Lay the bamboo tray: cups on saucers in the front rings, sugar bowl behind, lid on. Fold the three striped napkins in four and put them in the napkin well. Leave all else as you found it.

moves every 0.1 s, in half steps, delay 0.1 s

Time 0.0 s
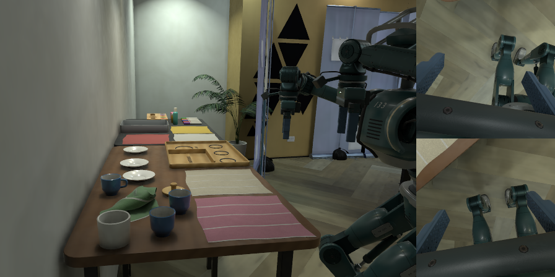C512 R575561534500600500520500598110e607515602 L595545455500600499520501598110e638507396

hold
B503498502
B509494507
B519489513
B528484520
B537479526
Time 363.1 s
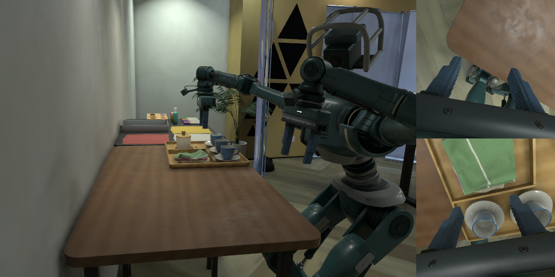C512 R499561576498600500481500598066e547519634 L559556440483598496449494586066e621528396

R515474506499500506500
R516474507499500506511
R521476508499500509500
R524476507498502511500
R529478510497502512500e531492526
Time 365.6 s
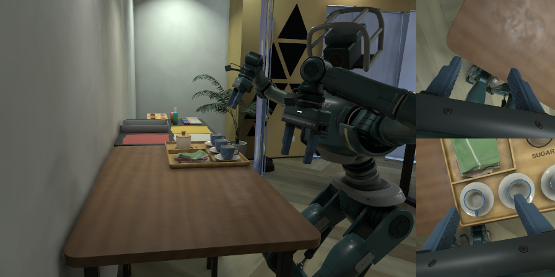C512 R527541587458591492482500598077e573524655 L559556440483598496449494586066e621528396

done
